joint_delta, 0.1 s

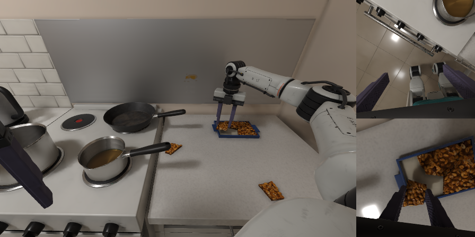R joints 95 74 -90 64 -91 95 56, 450 -599 56, 1 0 -100, -91 -41 -1, 46. L joints 129 30 -95 105 -54 95 -105, 361 95 229, 0 0 -100, 0 -100 0, 128. Torso joints 321. Base. Head -39 32. Camera 140 -57 443, 66 -54 -53, -63 -78 0

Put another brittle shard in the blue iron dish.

R495536502503495499380497 B500500500
